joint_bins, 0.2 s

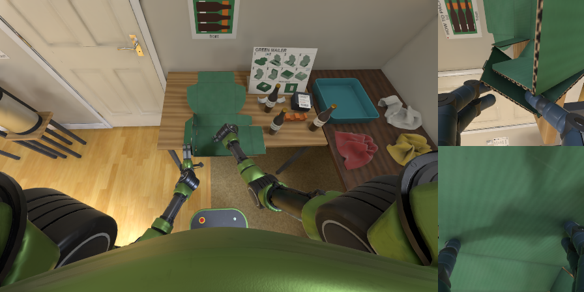R joints -21 15 65 -41 -57 -73, 626 -43 18, 36 24 -90, -50 87 4, 126, tips 0 -75 145, 12 75 146, -12 74 147. L joints -24 -20 93 -42 -43 50, 502 182 81, 99 12 -8, -10 14 -99, 37, tips 0 27 145, 12 -28 146, -12 -27 146. Torso joints 725. Base. Camera 92 27 913, 45 -3 -89, -4 -100 2

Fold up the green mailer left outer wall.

128 128 128 128 128 128 255 128 128 128 128 128 128 128 128 128 111 137 111 92 97 137 79 128 128 128 128 128 128 128 128 128 128 128 128 128
